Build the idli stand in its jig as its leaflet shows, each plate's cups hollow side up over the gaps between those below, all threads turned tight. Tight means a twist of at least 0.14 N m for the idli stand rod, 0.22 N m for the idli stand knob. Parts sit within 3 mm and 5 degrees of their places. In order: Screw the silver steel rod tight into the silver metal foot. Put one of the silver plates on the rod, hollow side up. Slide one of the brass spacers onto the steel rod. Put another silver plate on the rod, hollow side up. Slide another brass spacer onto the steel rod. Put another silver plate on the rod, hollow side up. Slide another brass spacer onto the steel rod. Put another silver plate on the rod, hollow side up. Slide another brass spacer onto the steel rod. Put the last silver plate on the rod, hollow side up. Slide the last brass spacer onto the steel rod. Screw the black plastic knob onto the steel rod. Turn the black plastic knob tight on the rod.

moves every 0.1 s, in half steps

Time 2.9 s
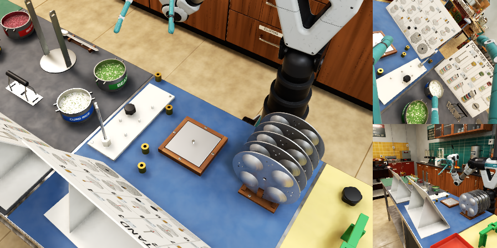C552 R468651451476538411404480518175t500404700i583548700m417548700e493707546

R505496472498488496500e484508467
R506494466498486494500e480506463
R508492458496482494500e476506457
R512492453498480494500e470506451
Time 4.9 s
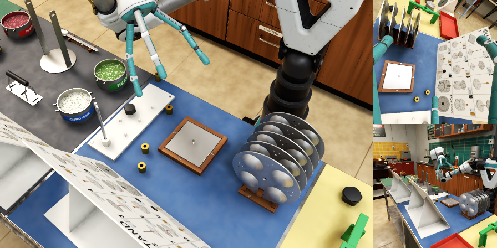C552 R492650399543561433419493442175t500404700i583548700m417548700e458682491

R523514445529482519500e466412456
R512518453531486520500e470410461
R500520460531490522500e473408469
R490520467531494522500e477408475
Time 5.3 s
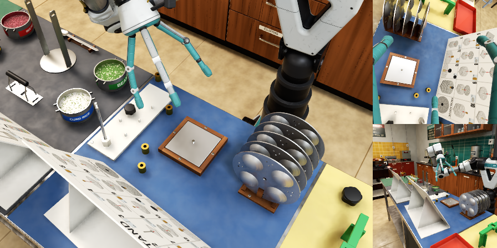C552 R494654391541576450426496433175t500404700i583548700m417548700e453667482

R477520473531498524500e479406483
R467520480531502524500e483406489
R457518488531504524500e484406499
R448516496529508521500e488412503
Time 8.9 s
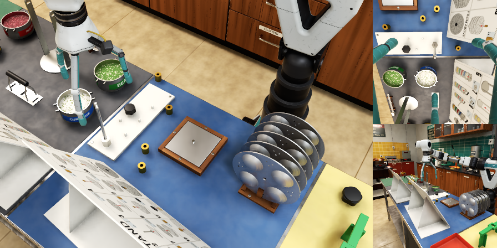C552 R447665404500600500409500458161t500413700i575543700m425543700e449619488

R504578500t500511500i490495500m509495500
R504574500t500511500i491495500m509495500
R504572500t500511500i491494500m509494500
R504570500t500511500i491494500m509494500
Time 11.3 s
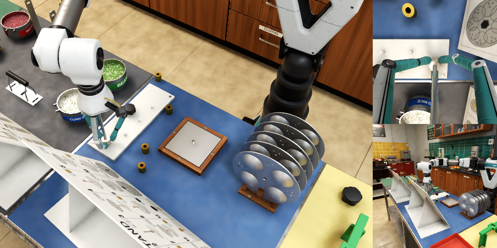C552 R447712403500600500410500457019t500486700i513507700m484509701e447636493

Rt500505497i492496496m511494495
Rt500512494i484491492m519489491
Rt500516494i480489491m523486490
Ri481490492
Ri482490492
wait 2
R504484500500496500500
R504460500500492500500
R512426501500484500500
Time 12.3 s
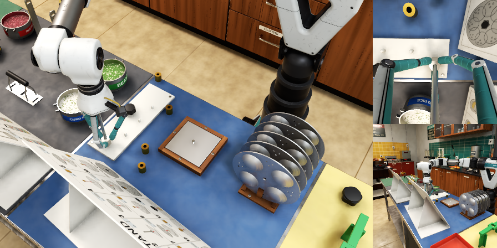C552 R447711403500600500411500455016t500487698i512506698m485508699e447636492

R524404501500478500500t500509497i489494496m515491494
R550414502500470500500t500510497i488493495m516490493
R574442502500462500500t500512496i485492494m518488492
R594468501500458500500t500514495i482491492m521487491
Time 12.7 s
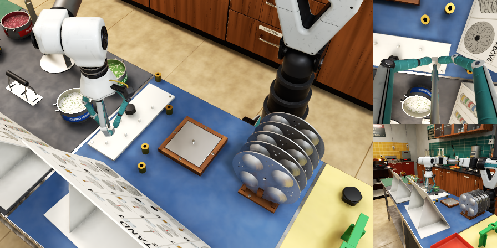C552 R453698403500600500418500442017t500486698i512506698m485508699e447632492

R604484499500456500500t500515494i481490491m522486490e501494486
R610494499500456500500e503492478
R610498499502454500500i482490492
R612498501500454500500
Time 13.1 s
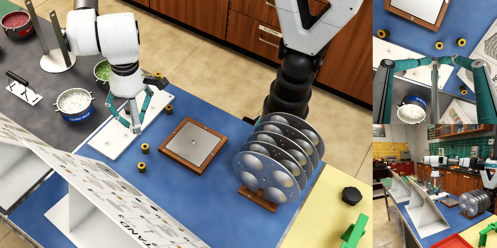C552 R470697403500600500436500424016t500487698i512506698m485508699e447630489

R612500501500454500500
R610500501500456498500
R610498499500456498500
R608498501500456500500
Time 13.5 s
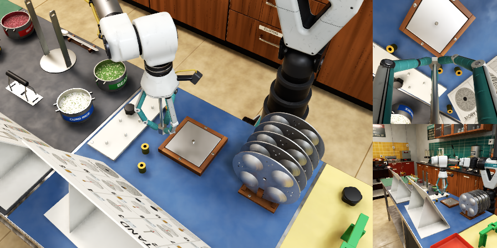C552 R488697403500600500457500410016t500487698i512506698m485508699e448630482

R604498501500458500500
R590498502500464500500e510496458
R570498501502472498500e510496464
R542498502e505496482
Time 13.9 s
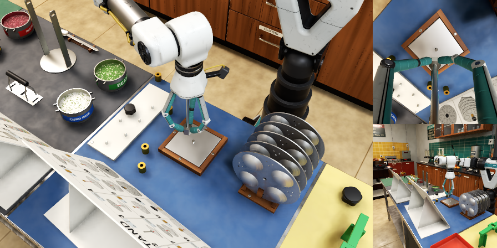C552 R503697403500600500478500403016t500487698i512506698m485508699e450629474

R522498501
R508498500500498500500
hold
hold
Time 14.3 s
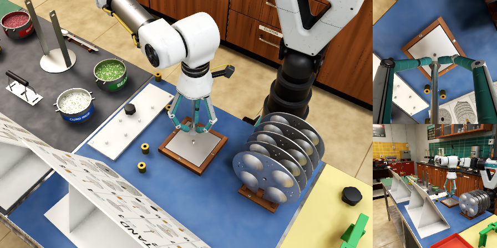C552 R505697403500600500481500402016t500487698i512506698m485508699e451629472

R504514500
R504530500
R504542500
R504542500
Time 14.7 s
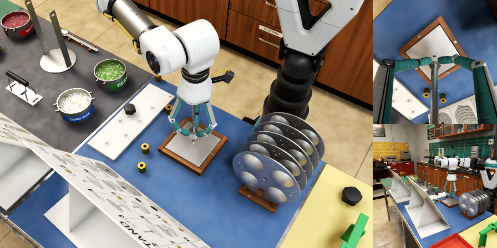C552 R506702403500600500481500402016t500487698i512506698m485508699e451631472

R504536502
R504526502
R502518500
R502514500
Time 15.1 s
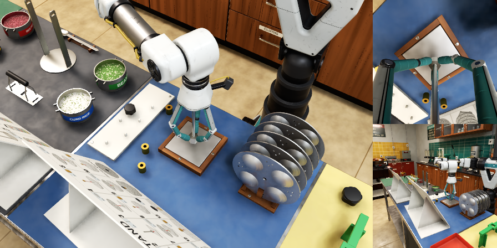C552 R506707403500600500481500402016t500487698i512506698m485508699e451633472

R502510500
R502508500498508500500
R502504500498546500500
R502502498500588500500t500514495m521485490
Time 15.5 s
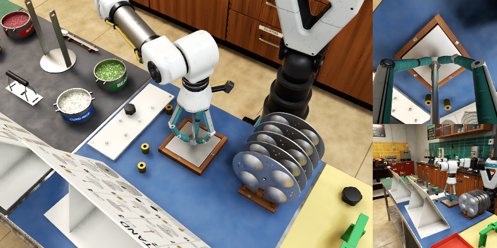C552 R506709403500600499468500405016t500486698i512506698m486508699e450634472

R502502498500622500500e500498502
R502502498500638500500
R502502498500644500500
R502502498500644498500
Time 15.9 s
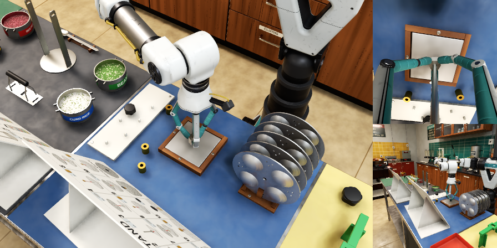C552 R505709402500600500417500444016t500486698i512506698m485508699e451634472

R500502498500644498500e498500508
R500502498500646500500
R500502500500646500500
R500502500500646500500
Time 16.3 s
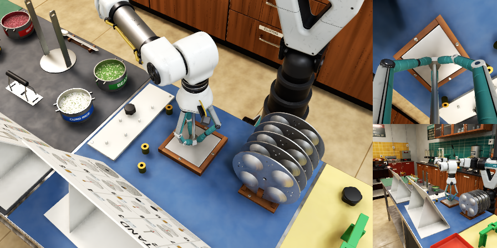C552 R505709402500600500405500532016t500486698i512506698m485508699e451633472

R500502500500646498500e495500512
R500502500500646500500
R500502502500646500500
R500502502500646500500
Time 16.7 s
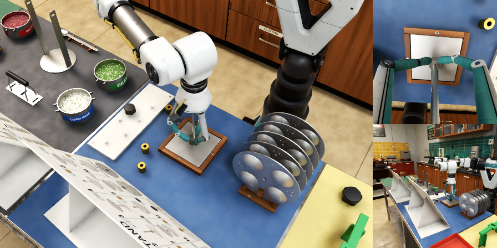C552 R505709402500600500459500591016t500487698i512506698m485508699e451633472

R500502502500646500500e495500512
R502502502500646500500
R502502502500646500500i481491492m521484490
R502502504500646500500
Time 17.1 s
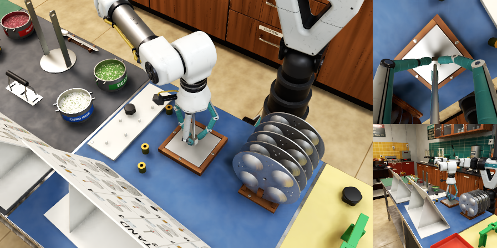C552 R504709403500600500539500592016t500487698i512506698m485508699e450633472

R502502504500646500500e500498506
R504502502500646500500
R504502502500646500500
R504502502500646500500
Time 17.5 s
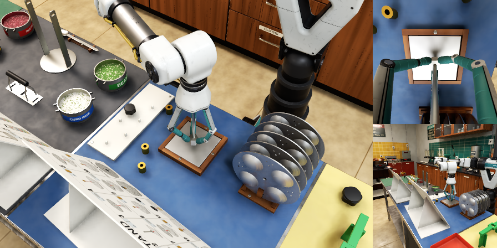C552 R505709403500600500594500534016t500486698i512506698m485508699e450632473

R504502502500646500500e498500506
R504502502500638500500
R504502500500600500500
R504502500500556500500
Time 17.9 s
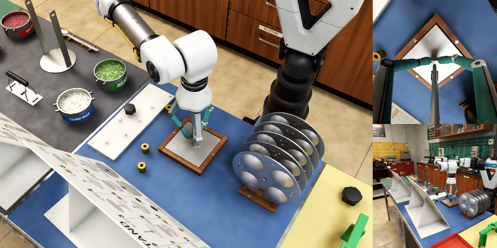C552 R505709403500600500594500466016t500486698i512506698m485508699e450632473

hold
hold
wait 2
Rt500507498i490496497m511492496
Rt500501500i500500501m501500500
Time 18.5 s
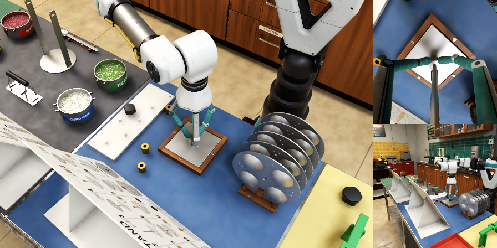C552 R505709403500600500592500460016t500486698i512506698m485508699e450632473

Rt500499500i501500500m499500500
Rt500499500i501501500m499501500
Rt500498499i501501499m498501499
Rt500498499i502501499
Rt500497500i502501500m498501500
Rt500497501i503502501
R502502502500476500500t500497501i504503501m498501500
R502502500500432500500t500497501i503503501m499501500
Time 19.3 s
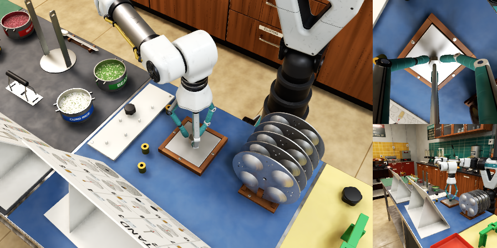C552 R505709403500600499593500463028t500480698i517509699m481510699e450632473

R502502500500392502500e500502502
R502502500500370502500
R502502500500360502500i501501500
R504504500500356500500t500499500
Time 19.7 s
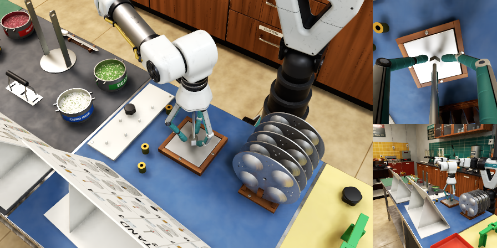C552 R505709403500600499599500516031t500478699i519511699m481511699e450632473

R502502500500356500500e500506502
R502502500500356502500
R502502500500356502500
R504502500500354502500e500502502
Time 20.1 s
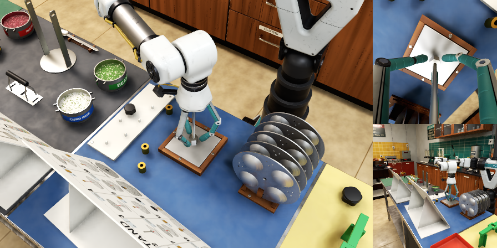C552 R505709403500600499557501582033t500477699i520512699m481511699e450633473

R504504500502354502500
R504504500500356502500
R502504502500356500500
R502502502500356500500e500504504
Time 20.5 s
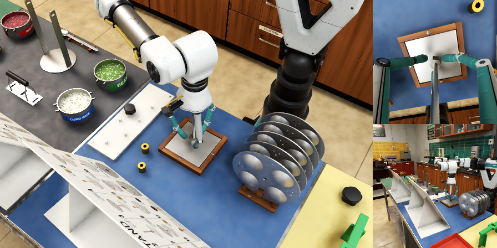C552 R505709402500600499469501595033t500477699i520512699m481511699e450633473

R502502502502354502500
R502502502500354502500
R502504502500356500500
R502504502500356500500e500504504
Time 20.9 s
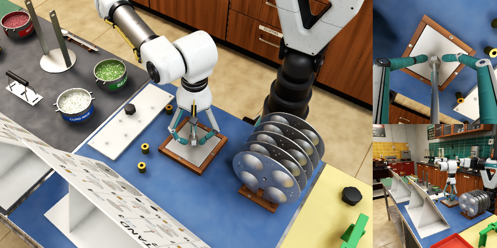C552 R505709403500600499415500552033t500477699i520512699m481511699e450634473

R502502502500356500500
R502502500500356500500
R502502502500356500500
R502502502500354502500e500504502
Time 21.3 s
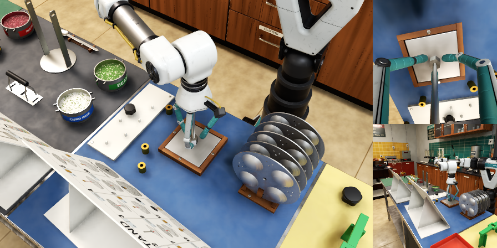C552 R505709403500600500406500465033t500477699i520512699m481511699e450634473

R502502500500354502500
R504502500500354500500
R504502500500356500500
R502504502500356500500e500502504
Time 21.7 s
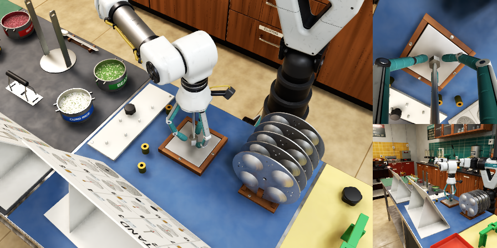C552 R505709403500600499461500408033t500477699i520512699m481511699e450635473

R502504502500380502500
R502502502500422502500
hold
hold
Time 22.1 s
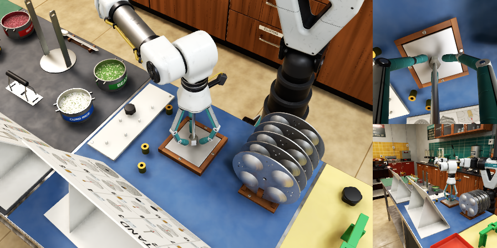C552 R505709403500600499511499401033t500477699i520512699m481511699e450634473

Rt500505500i496497500m504498500
Rt500510500i491494500m509495500
Rt500511500i490494500m509495500
Rt500502499i496498499m504498499
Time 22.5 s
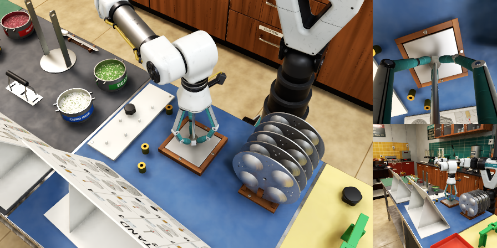C552 R505709403500600499514499401019t500484700i514508700m486508700e450634473

Rt500508496i489494495m511494495
Rt500515494i480488491m520488491
R504502500500524500500t500517494i478487490m522487490
R504502500500566500500
R502502500500606500500
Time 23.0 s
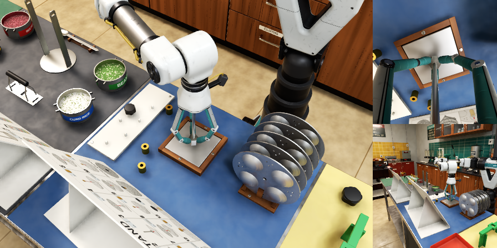C552 R505709403500600499501499400016t500485698i513507699m488507699e450634472

R504502502500630500500e500500502
R504502502500638498500i478489490
R504502500500642498500
R502502500500642498500
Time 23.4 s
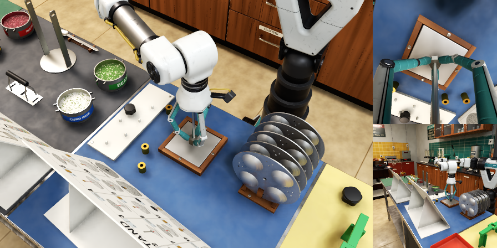C552 R505709403500600500433500426016t500485698i513507699m488508699e450634473

R502502500500644500500e498500506
R502502500500644500500
R504502500500644500500
R502502500500644498500e498500508
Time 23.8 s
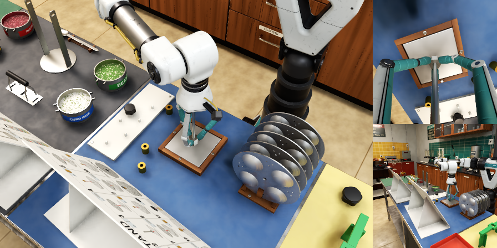C552 R505709403500600500400500497016t500485698i513507699m488507699e450634472

R502502500500644498500
R502502500500644500500m520486490
R502502500500644500500
R502502500500644500500e496500510
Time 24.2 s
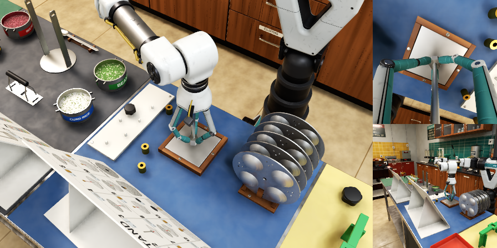C552 R505709403500600500429500571016t500485698i513507699m488507699e451634472

R502502500498644500500
R502502500498644500500
R502502500500644500500e496498510
R502502500500644500500
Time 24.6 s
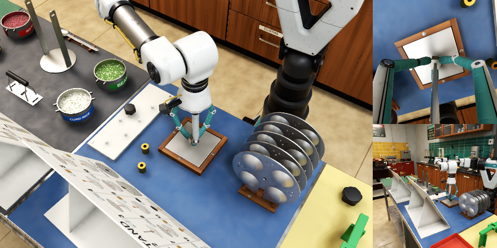C552 R505709403500600500492500600016t500486698i513507699m488507699e451633472

R502502500500642500500
R502502502500642500500
R502502502500644500500e498500508
R502502502500644500500
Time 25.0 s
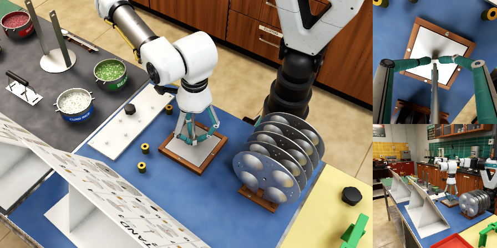C552 R505709403500600500566500575016t500486698i513507699m488507698e451633472

R502502500500644500500
R502502500500644500500
R502502500500644500500e498498506
R502502502500620500500
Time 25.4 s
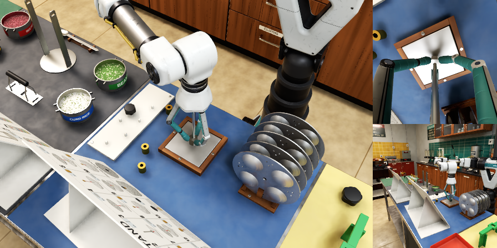C552 R505709403500600500600500503016t500486698i513507699m488507698e451633472

R502502502500576500500
hold
hold
hold
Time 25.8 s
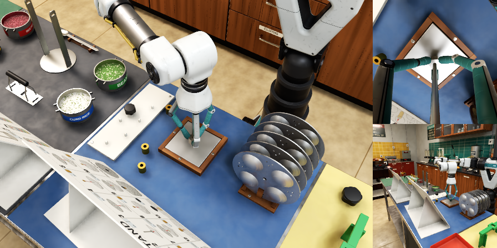C552 R505709403500600500592500461016t500485698i513507699m488507698e450632473

hold
Rt500512496i483491493m515489493
Rt500504499i494497498m505496498
Rt500499500i501500500m499500500
Rt500499500i501501500m499501500
Rt500498500i501501500m499501500
Rt500498500i502501500m499501500
Rt500496500i503502500m497501500
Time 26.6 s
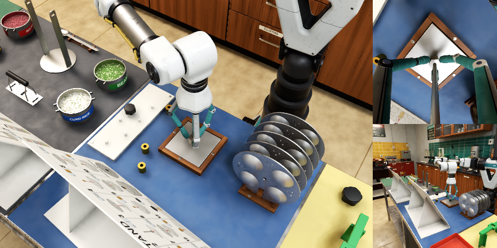C552 R505709403500600500592500461022t500482699i515508699m485509699e450632473

Rt500498500i504502500m497502500
Rt500498500i503502500m497502500
Rt500498500m497501500
R502502500500492500500i501501500
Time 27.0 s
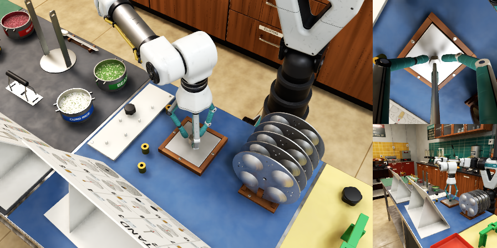C552 R505709403500600500592500461031t500478699i519511699m481511699e450632473

R504502500500456500500t500498501
R504502500500412502500m500501501
R502502502500380502500
R502502502500364502500e498502506
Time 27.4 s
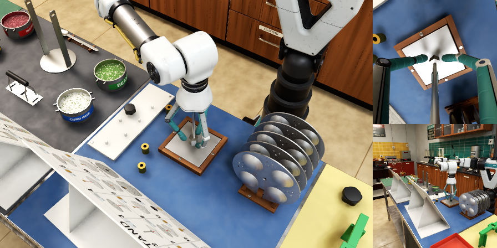C552 R505709403500600500600500497033t500477700i520511699m480512700e451633472

R502502502500358500500
R502502502500356500500
R502504500500354500500
R502502500500354500500e500504502
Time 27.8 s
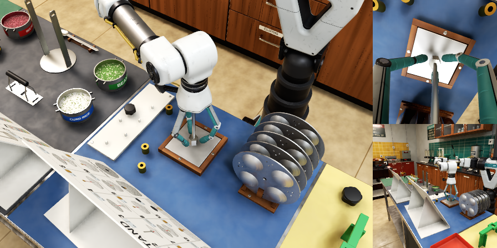C552 R505709403500600500564500577033t500477700i520511699m481512700e450633473

R502502502500356502500
R502502502500356500500
R504502502500356500500
R502504502500356500500e500504504
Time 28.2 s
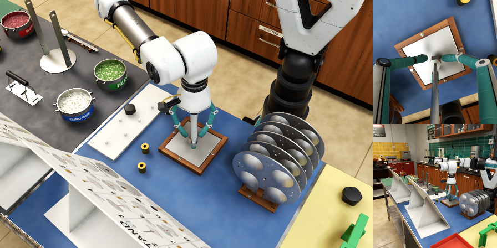C552 R505709403500600500489500599033t500477700i520511699m481512700e450633472

R502504502500354500500
R502502502500354500500
R502502502500356500500
R502502502500356500500e498504506
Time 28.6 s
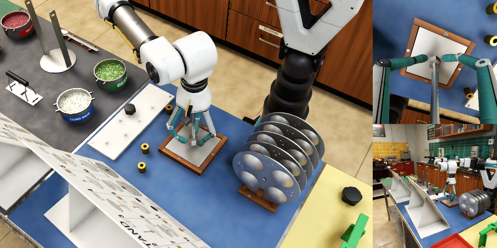C552 R505709403500600500420500561033t500477700i520511699m481512700e450634473

R502502502500356500500
R502502500500356500500
R502504500500356500500
R504502500500354500500e498502504
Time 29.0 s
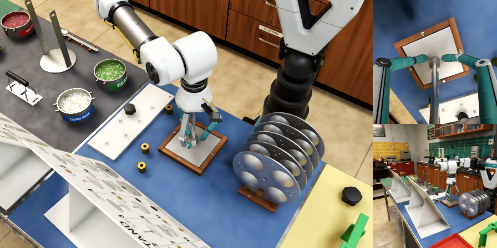C552 R505709403500600500401500485033t500477700i520511699m481512700e450634472

R504502502500354500500
R502502502500354500500
R502502502500356500500
R502502502500356500500e500504504
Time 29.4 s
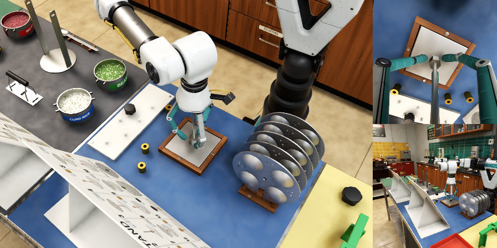C552 R505709403500600500435500424033t500477700i520511699m481512700e450634472

R502502500500356500500
R504502500500362500500
R504504500500400500500
hold
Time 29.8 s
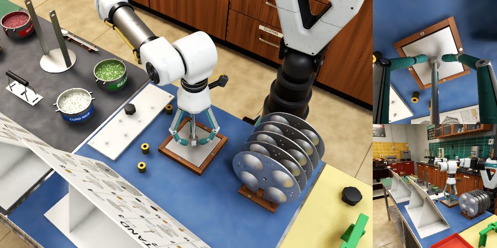C552 R505709403500600500508500400033t500477700i520511699m481512700e450635472

R502502502500476502500
Rt500503500i498499500m503498500
Rt500509500i493496500m508495500
Rt500512500i490494500m510494500
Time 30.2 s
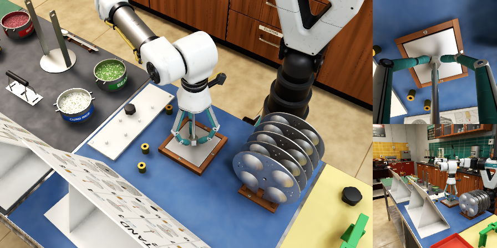C552 R505709403500600500514500401021t500483700i515509699m486509700e450635472

Rt500505500i496498500m505497500
R504504500500500500500t500502499m503498498
Rt500509497i490494496m512493495
Rt500517494i481489492m520488491
Rt500521492i476486489m525485488
R502502500500506500500
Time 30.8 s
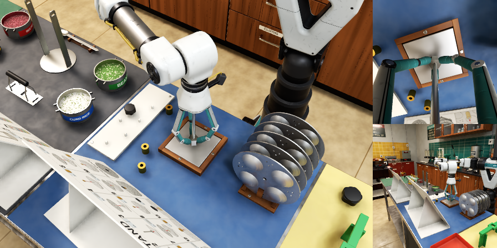C552 R505709403500600500514500401016t500486699i513507699m488507699e450635472

R502502500500544500500
R502502500500588500500e498498506
R504502500500620500500m524485489
R504502500500636500500
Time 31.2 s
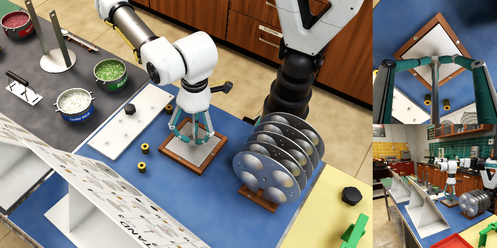C552 R505709403500600500476500403016t500486699i513507699m488508699e450634472

R504502500500640500500
R504502500500642500500e496498510
R502502500500644500500
R502502500500644500500
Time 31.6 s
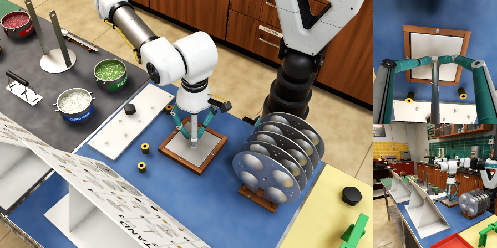C552 R505709403500600500409500458016t500486699i513507699m488508699e450634472

R502502500500644500500
R502502500500644500500e498500508
R502502500500644500500i476488489m523484489
R502502500500644500500
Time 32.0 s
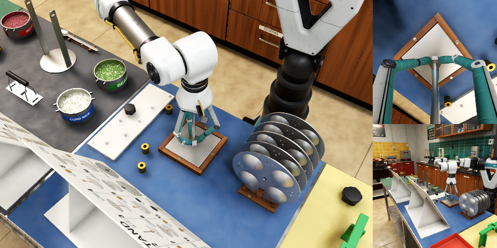C552 R505709403500600500407500537016t500486699i513507699m488508699e450634472

R502502500500644500500
R502502500500644500500e498498506
R502502500500644500500
R502502500500644500500
